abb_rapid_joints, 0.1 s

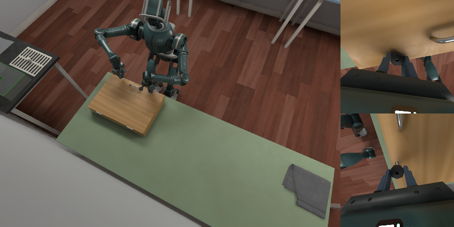R joints 108 37 -100 98 -76 89 -30, 467 -150 954, 0 0 -100, 100 0 0, 34. L joints 76 31 -65 97 80 -109 -145, 470 133 912, -1 1 -100, -45 -89 0, 34. Torso joints 309. Base. Camera 1111 656 2235, -36 -19 -91, -44 90 -1
T_ROB_R: MoveAbsJ [108.2,36.9,-100.1,97.9,-75.6,88.8,-30.3], vmax, fine, tool0;
T_ROB_R: g_MoveTo 34.0;
T_ROB_L: MoveAbsJ [76.2,30.9,-64.9,96.7,80.4,-109.5,-145.3], vmax, fine, tool0;
T_ROB_L: g_MoveTo 34.3;
Set_torso [308.7];
Set_base [0.0,0.0,0.0];

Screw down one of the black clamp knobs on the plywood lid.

T_ROB_R: g_MoveTo 28.2;
T_ROB_L: g_MoveTo 52.3;
